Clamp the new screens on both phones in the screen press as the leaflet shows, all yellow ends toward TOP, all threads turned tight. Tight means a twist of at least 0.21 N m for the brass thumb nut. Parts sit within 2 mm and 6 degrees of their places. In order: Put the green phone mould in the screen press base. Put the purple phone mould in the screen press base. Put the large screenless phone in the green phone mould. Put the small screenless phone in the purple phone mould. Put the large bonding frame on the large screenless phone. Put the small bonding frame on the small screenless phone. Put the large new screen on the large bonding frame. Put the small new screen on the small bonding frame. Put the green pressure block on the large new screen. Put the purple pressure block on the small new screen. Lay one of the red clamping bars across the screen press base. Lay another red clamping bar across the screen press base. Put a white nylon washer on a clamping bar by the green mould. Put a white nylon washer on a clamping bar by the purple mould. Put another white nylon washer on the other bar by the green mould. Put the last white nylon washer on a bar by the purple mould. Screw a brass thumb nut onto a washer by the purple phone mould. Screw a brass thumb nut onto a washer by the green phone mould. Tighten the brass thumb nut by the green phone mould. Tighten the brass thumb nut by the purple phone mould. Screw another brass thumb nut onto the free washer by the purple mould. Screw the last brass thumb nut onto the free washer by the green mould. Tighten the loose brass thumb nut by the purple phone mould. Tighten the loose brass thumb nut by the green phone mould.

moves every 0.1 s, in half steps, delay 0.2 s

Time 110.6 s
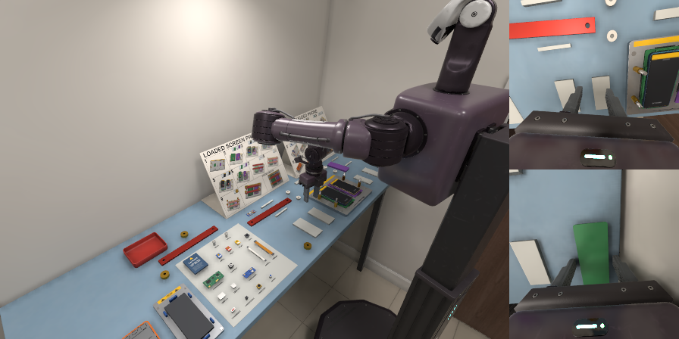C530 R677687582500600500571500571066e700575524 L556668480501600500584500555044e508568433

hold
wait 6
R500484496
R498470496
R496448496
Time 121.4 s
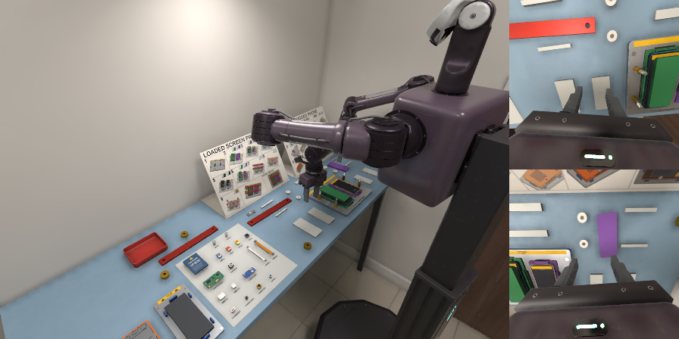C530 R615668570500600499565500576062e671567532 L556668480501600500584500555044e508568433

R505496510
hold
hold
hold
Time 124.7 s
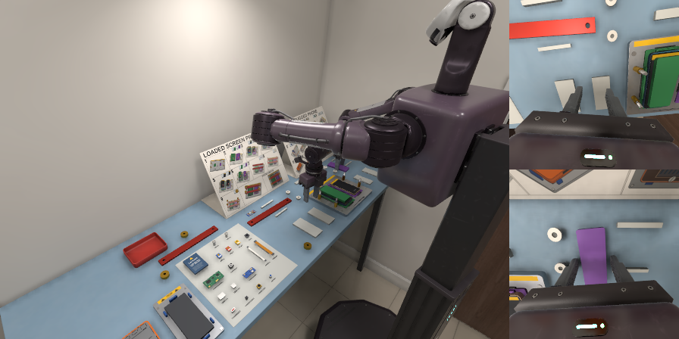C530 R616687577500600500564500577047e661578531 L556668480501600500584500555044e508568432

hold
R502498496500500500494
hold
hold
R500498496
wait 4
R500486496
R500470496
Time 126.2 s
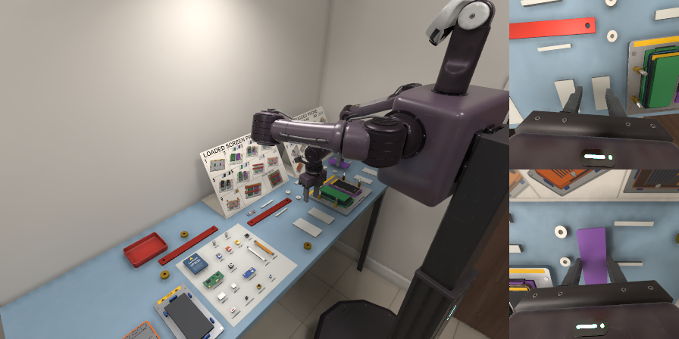C530 R616677576500600500564500577045e666572532 L556668480501600500584500555044e508568432

R492460429500504498500e528476500
R489480411500504500500e526484500
R488492399498504500500
R485496392498506500500
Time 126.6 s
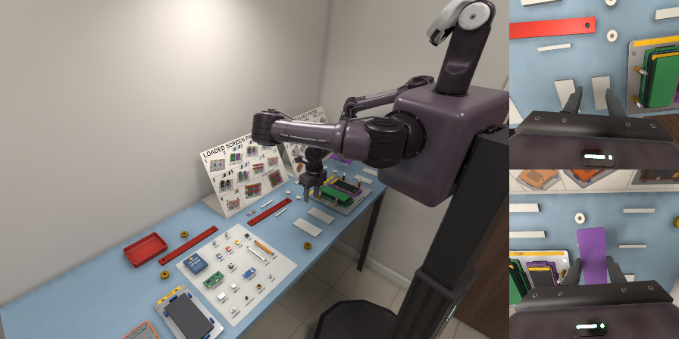C530 R614668562500600501565499576045e674566532 L556668480501600500584500555044e508568432

R487498391498506500500
R487498393500504500500
R486504399500504500500
R487512409498504500500
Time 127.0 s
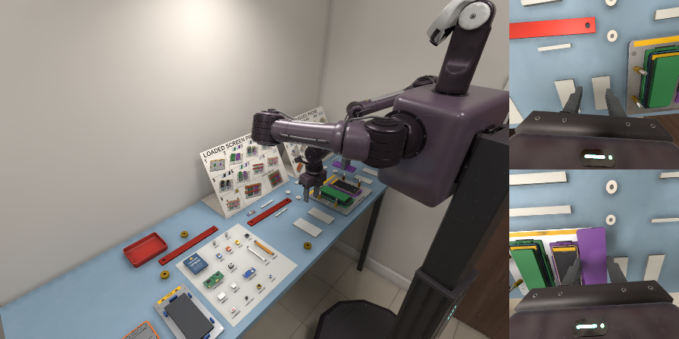C530 R611667539500600500568500573045e678567532 L556668480501600500584500555044e508568432

R492522429498504500500
R494532449
R496538470
R499538488
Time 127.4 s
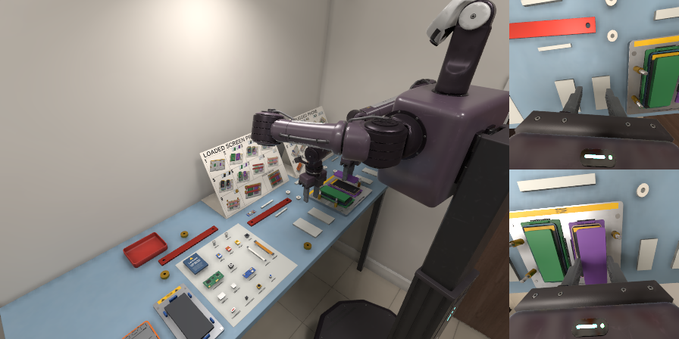C530 R609672523501600499570500571045e674572532 L556668480501600500584500555044e508568433

R502526496
R502514498
hold
R500500498
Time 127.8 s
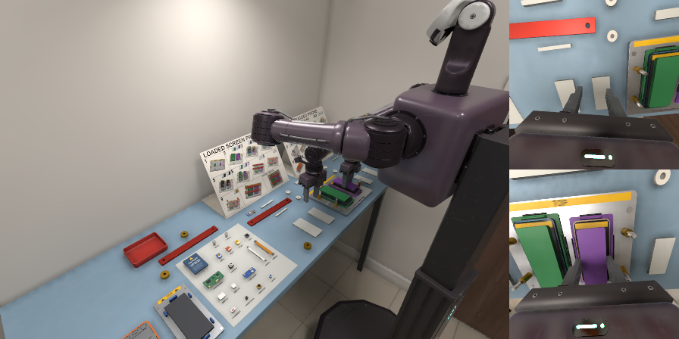C530 R608679521500600499570500571045e673575532 L556668480501600500584500555044e508568433

hold
hold
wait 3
R500498498502502500500
R500500500
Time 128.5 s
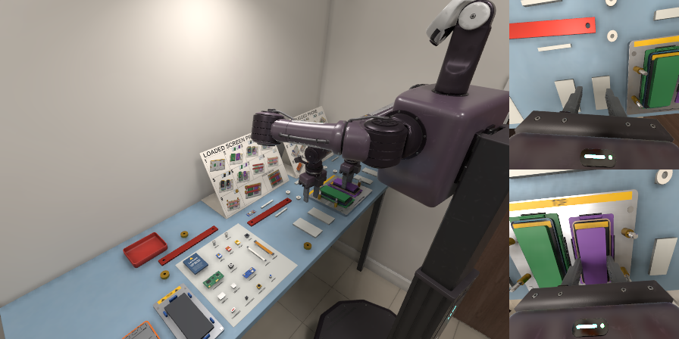C530 R608679521500600499570500571045e673575532 L556668480501600500584500555044e508568433

R500502500
R500502498
hold
hold
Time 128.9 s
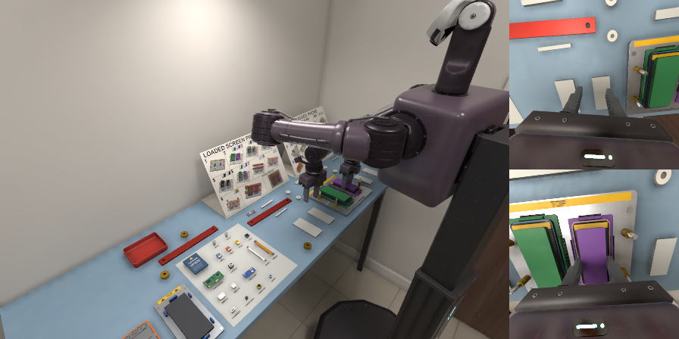C530 R608680522500600500571500571045e673575531 L556668480501600500584500555044e508568433

hold
hold
hold
R502498500
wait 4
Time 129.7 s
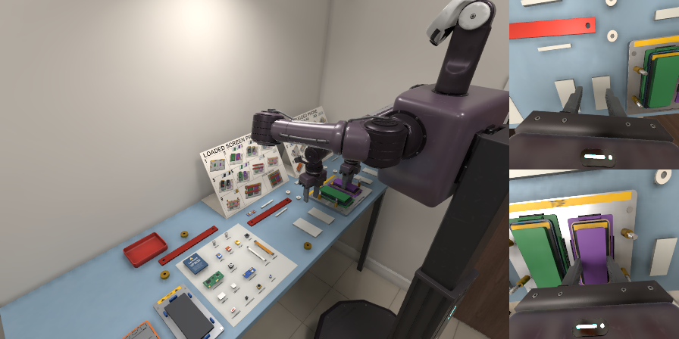C530 R608680522500600500571500571045e673575531 L556668480501600500584500555044e508568433

hold
hold
hold
hold
hold
R500498496
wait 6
R502500498500500500510
R502500498500500500508
hold
hold
R500498498
hold
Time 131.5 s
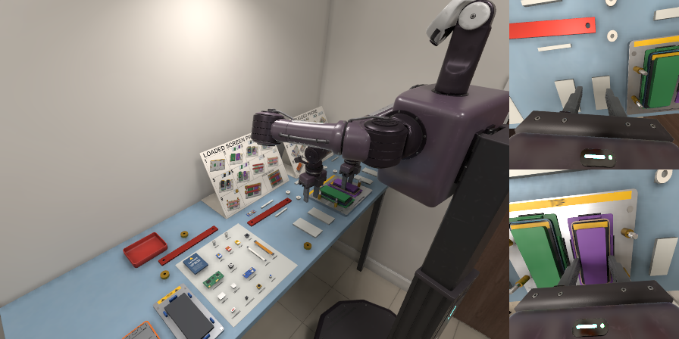C530 R609680522500600500571500571055e673576531 L556668480501600500584500555044e508568433

hold
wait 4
R500486498500500500490 L490498497500494502500
R500472498 L474498496500486502500
R491460493500492500500e490478503 L454500494502474500500
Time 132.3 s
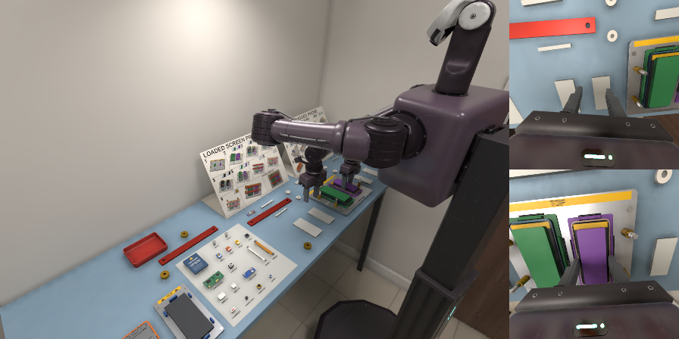C530 R609680522500600500571500571053e673575532 L556668480501600500583500555044e508568432

R479454488500480500500e476472504 L436500493502462498500
R457458480500462498500 L417500489500452500500
R438466471500446498500 L405498488500446500500e482496452
R419480465500430500500 L401498490500442500500e484494453
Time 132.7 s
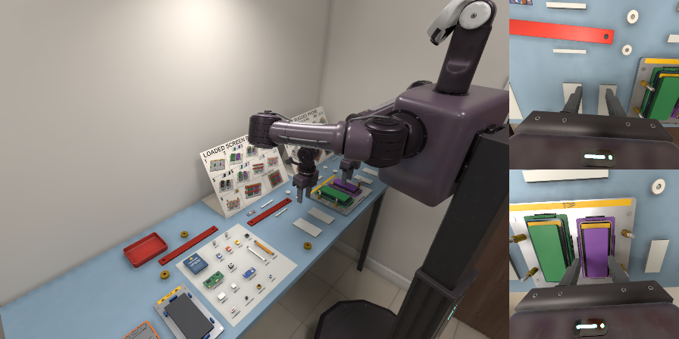C530 R605671520500600500562500578043e669570532 L544668479500600500568500573044e504568423

R407494460500420500500 L400500492500442500500e487496459
R405500458500416500500 L402500492500442500500
R407498460500416502500 L400498492500442500500
R417496463500424502500 L402498490500442502500
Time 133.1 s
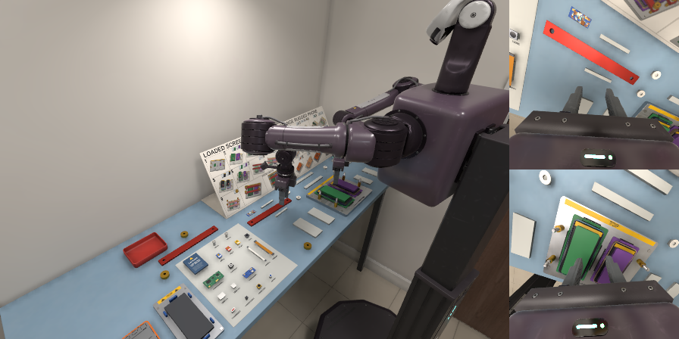C530 R586668512501600500512500599043e647568530 L522668477501600500529500596044e501567413

R432498468500436500500 L404498490500442502500
R454498478500454502500 L404496490500442500500
R473498488500472502500 L406498492500444500500
R488498495500488500500 L418498493500450502500
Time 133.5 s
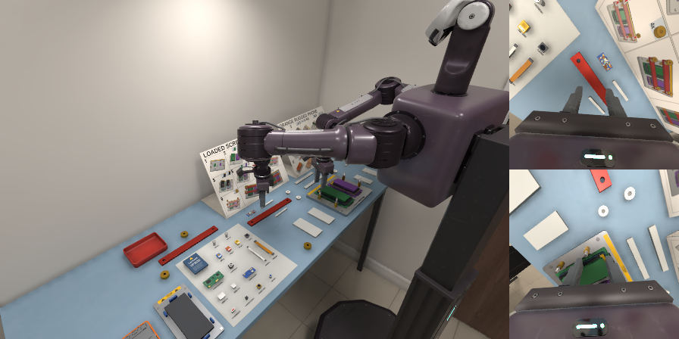C530 R568668505501600500458500591043e631566523 L499668475501600500484500599044e500568407

L432496494500458502500
R504500500500500502500 L452498494500470502500
L474498496500482500500
R504498498 L490498499500492500500
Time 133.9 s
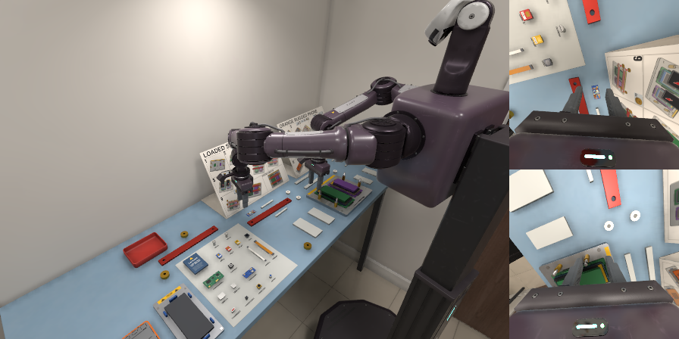C530 R565668504501600500451500587043e630566522 L481668474501600500450500587044e500569408

hold
L502498498
hold
hold
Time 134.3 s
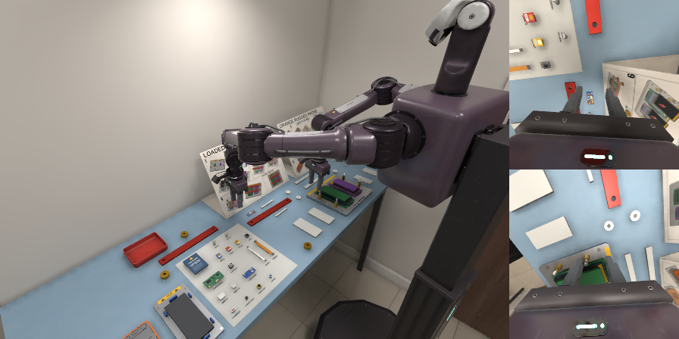C530 R565668504500600500451500587043e630566522 L479668474501600500445500584044e500569409

hold
R504500500 L506496500
R506500500
hold
R504498498
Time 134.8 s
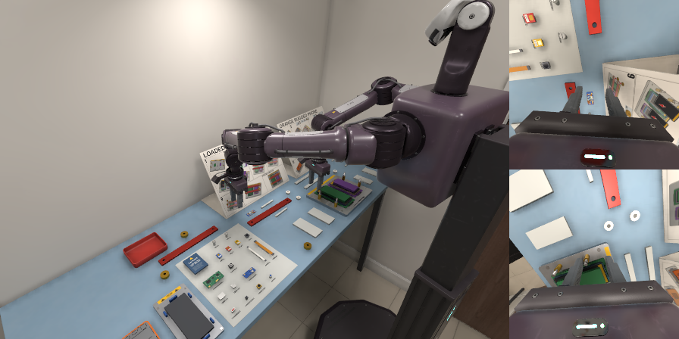C530 R566668504500600500451500587043e630566522 L479668474501600500446500584044e500569408

hold
hold
B501503502
B505511509
L502498498 B509523517
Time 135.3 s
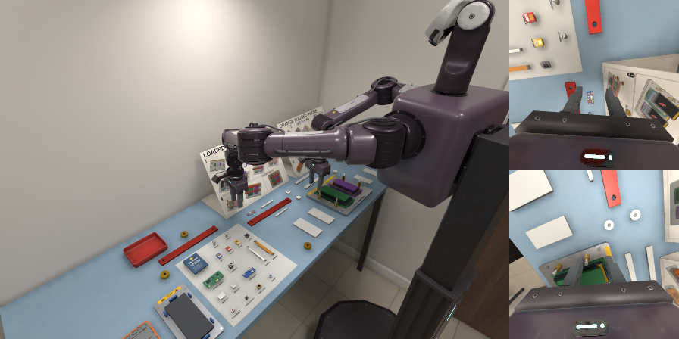C530 R566668504500600500451500587043e629566522 L479668474501600500445500584044e499569408

B513534525
B516543531
L493504493 B518548535
B519548536
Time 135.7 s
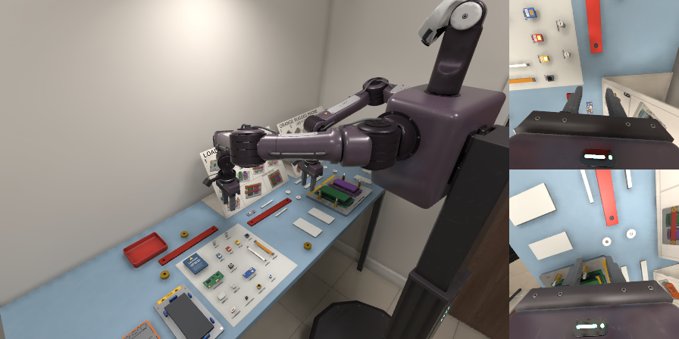C530 R549668498499600500446500584043e607566518 L464667462500600500441500580044e486569396

B518545534
B515540530
B512531523
B508520515
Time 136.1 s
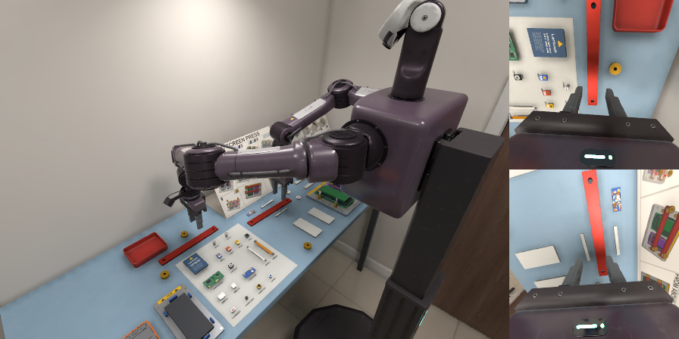C530 R517668482500600500437500577043e575566511 L436668438501600500432500573044e467569375

B503509507
hold
hold
hold
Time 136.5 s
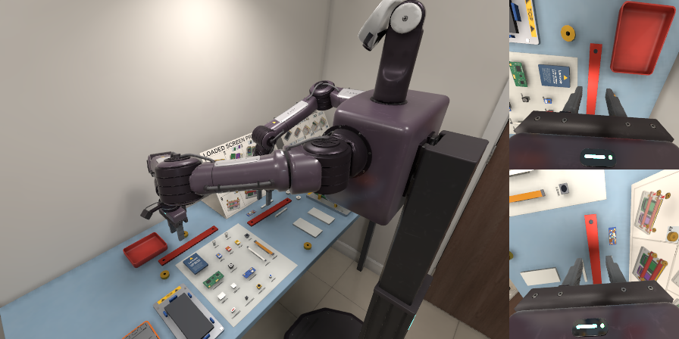C530 R507668476500600500434500575043e567566508 L428668429501600500429500571044e462569369

hold
hold
hold
hold
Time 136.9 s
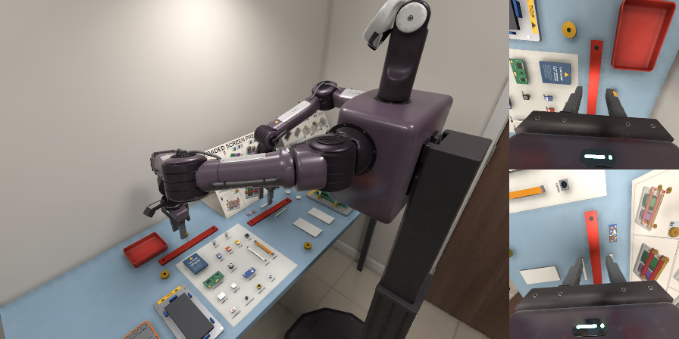C530 R508668477500600500434500575043e566566508 L429668429500600500430500571044e463569370

hold
hold
hold
hold
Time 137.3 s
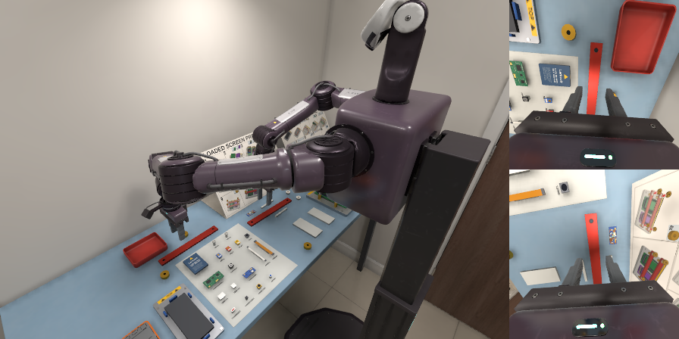C530 R507668477500600500434500575043e567566508 L429668429501600500429500571044e463569370

hold
hold
R504508498 L504506498
R504518498 L504516498
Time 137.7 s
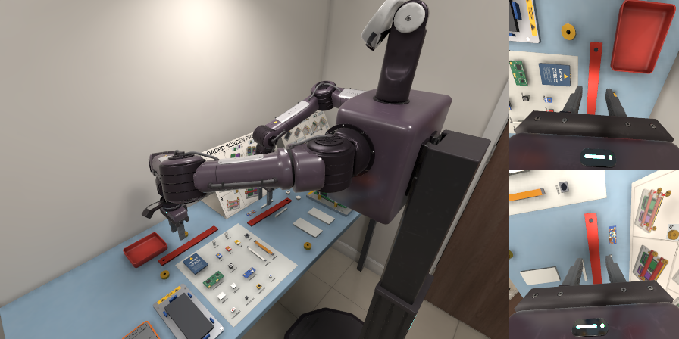C530 R507668477500600500434500575043e566566508 L428668429501600500429500571044e463569370

R502534498 L502532496
R500546500500498500500 L500546496
R500556500 L499556494500498502500
R500556498 L500554496
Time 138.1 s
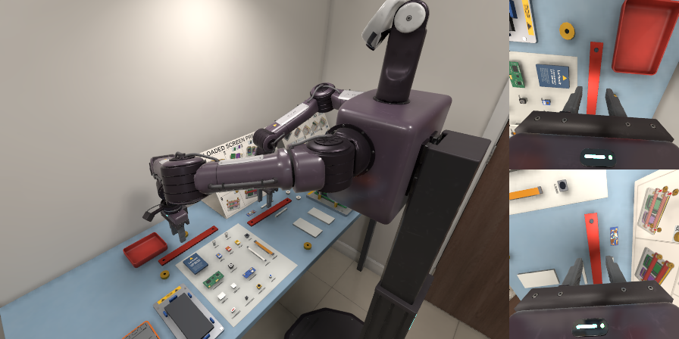C530 R507672476500600500434500575043e566568507 L429672429501600500430500571044e463571371

R504546498 L504544498
R504530500 L504530500
R504518500 L504516500
R502508500 L504506498
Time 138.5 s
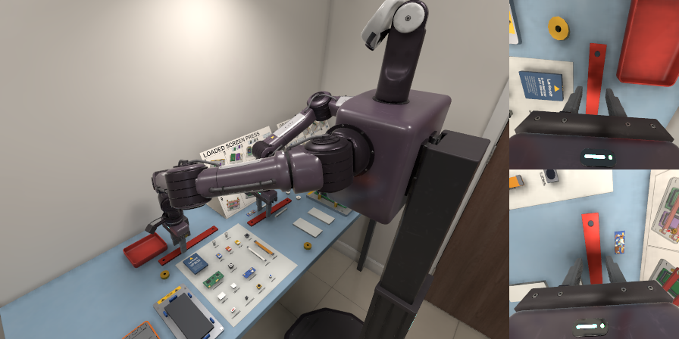C530 R507685476500600500433500574043e564576504 L428685428500600500429500570044e464578374

hold
hold
R504500500500500502475 L502498500500500500475
hold
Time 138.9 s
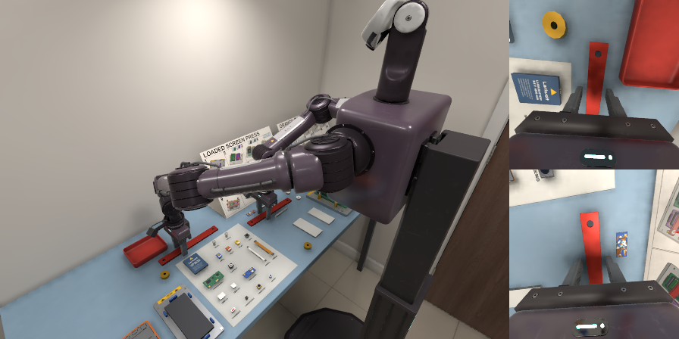C530 R507687476500600500433500574043e563577503 L428687428500600500429500570044e464579375

R504498500500500500500
hold
R502498498
hold
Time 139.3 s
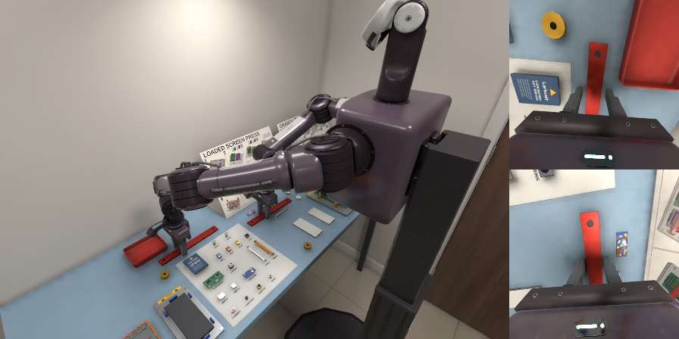C530 R507687476500600500433500574028e564577503 L428687428500600500429500570043e464579375

hold
hold
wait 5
R502488500 L504484498
R502474500 L504470498
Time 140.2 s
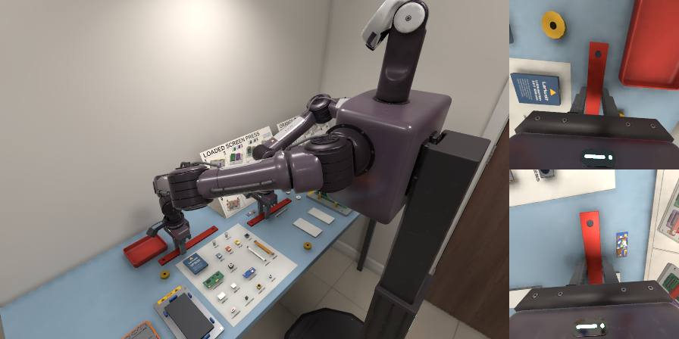C530 R507687476500600500433500574028e564577503 L428687428500600500429500570028e464579375

R504456500 L504448500
R506442504 L510432501
R509434513 L526428506
R514436527 L543436514
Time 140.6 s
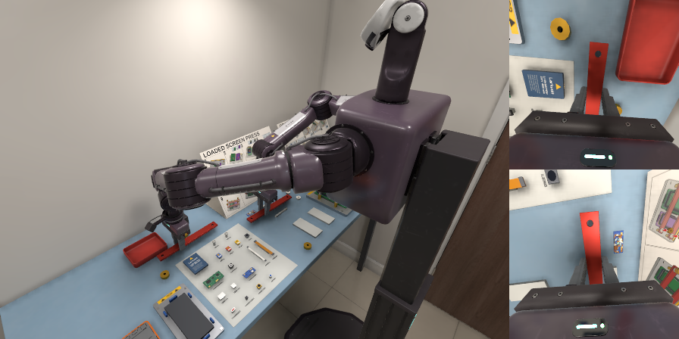C530 R507679477500600500433500574028e565572506 L428677428500600500429500570028e463574371

R520452548 L564458523e498484498
R523470564 L584478531e500490504
R528486579 L596490534e499502516
R531494585 L601494536e501508518
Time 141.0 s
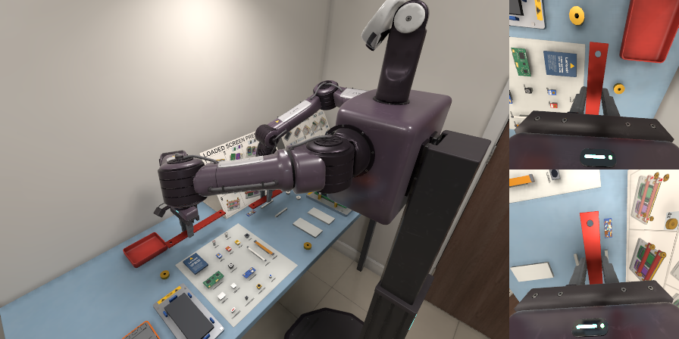C530 R510668486499600500433500574028e572565512 L442668433499600500429500570028e463570368

R528498577 L601498536e500508528
R523498562 L601498536
R518498544 L602498534
R512496527 L603498535
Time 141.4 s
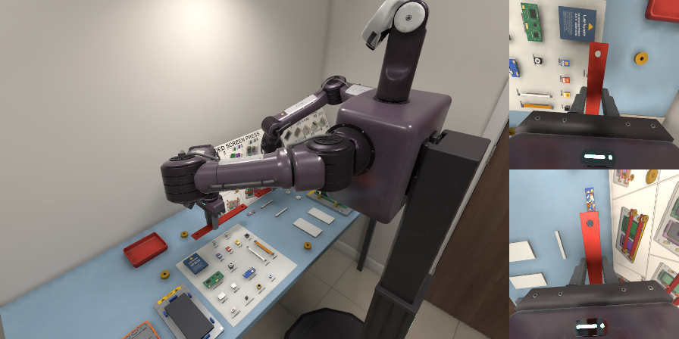C530 R516668503500600500433500574028e580563518 L463667441499600500429500570028e463571373

R507498511 L601498536e505508557
L601498536e508496569
L601498536e512494573
L603498537e518496578
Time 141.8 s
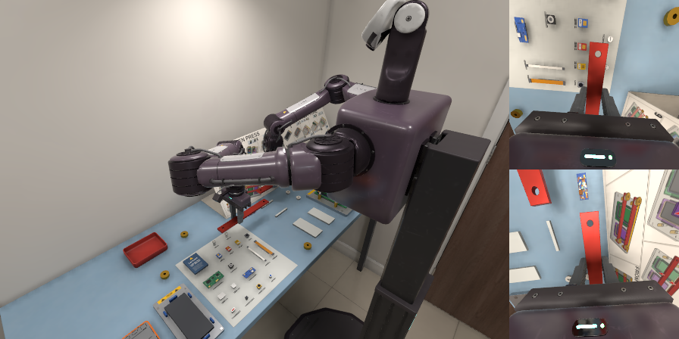C530 R517668507500600500433500574028e582562518 L486667449500600500429500570028e464573384

L601498536e525494584
L601498536e531496585
L602496534e537488585
L602496534e543496582
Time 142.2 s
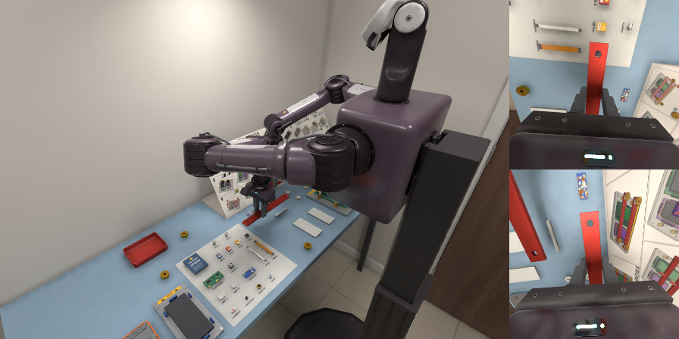C530 R517668507500600500433500574028e582562518 L508668458500600500429500570028e469571402

L602498534e550502578
L600498534e558492579
L588498531e559492569
L572498526e546502548
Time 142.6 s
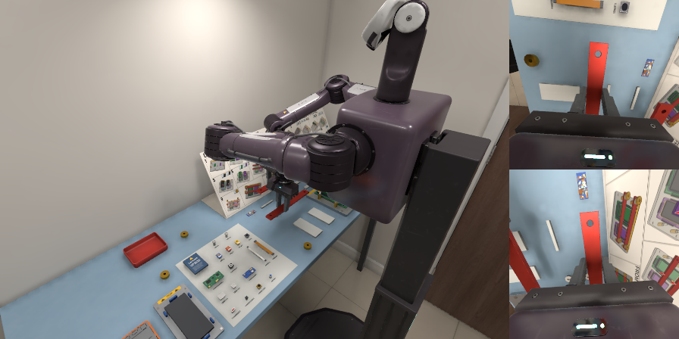C530 R517668507500600500433500574028e582562518 L530668466500600500429500570028e481570421

L553498514
L533496509
L514496503
hold
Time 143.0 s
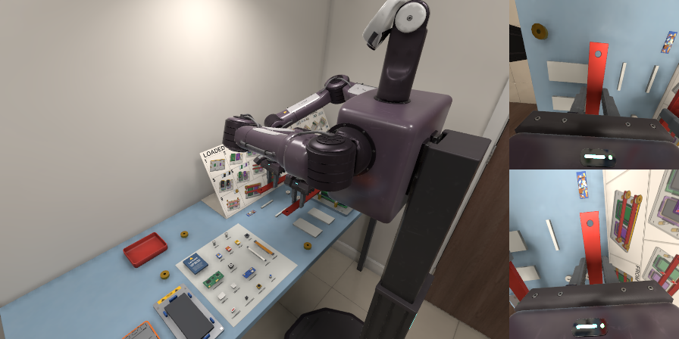C530 R517668507500600500433500574028e582562518 L543667471500600500429500570028e489571429

L500498496
hold
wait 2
L500500496
R498496496 L498500496
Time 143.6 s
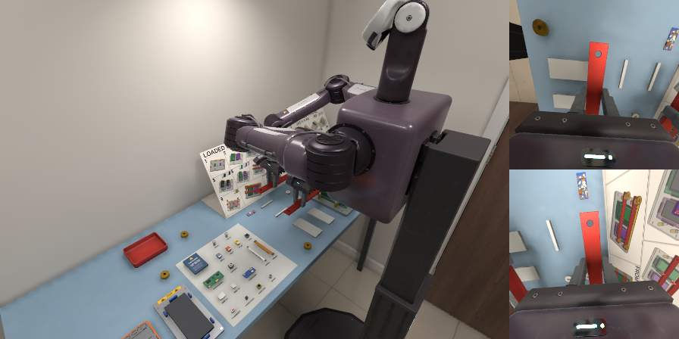C530 R517668507500600500433500574028e582562518 L543667471500600500429500570028e489571430

L496498496
hold
hold
hold
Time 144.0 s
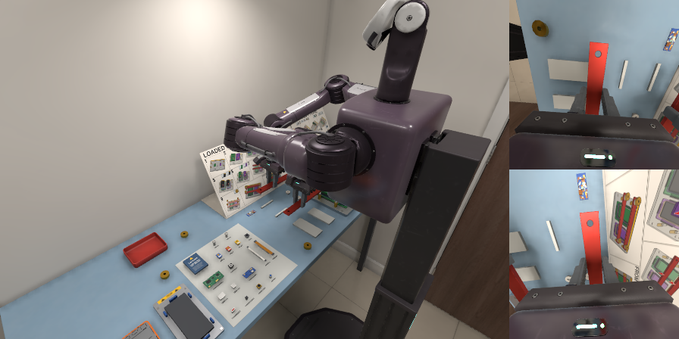C530 R517667507500600500433500574028e581562518 L542668471500600500429500570028e489571429

B499498500
B497491500
B494481500
B490470500
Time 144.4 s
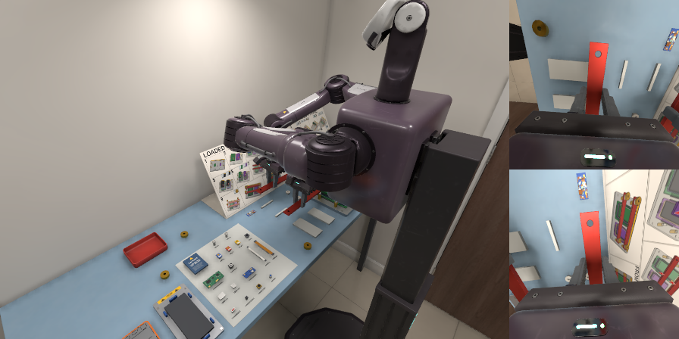C530 R518668507500600500433500574028e583562519 L543668471500600500429500570028e490571430

R510498503 B487461500
B484453500
B483448500
B482446500
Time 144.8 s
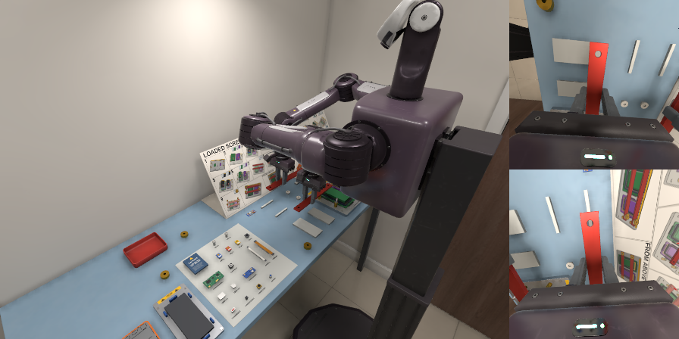C530 R534667515500600500433500574028e599562527 L559668479500600500429500570028e506571438

B482446500
B482447500
B484451500
L500498496 B486457500
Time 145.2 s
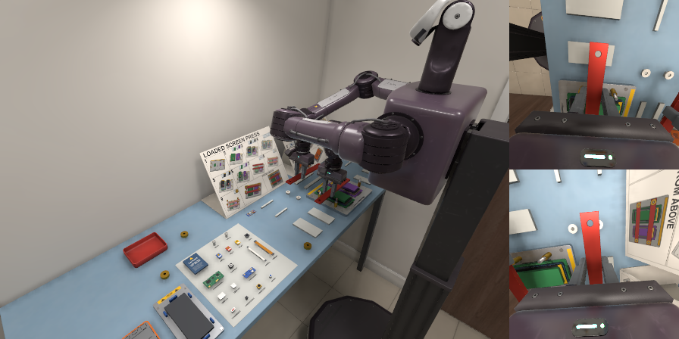C530 R557668527500600500433500574028e621562538 L582668491500600500429500570028e529571449

B488465500
B491474500
B495484500
hold
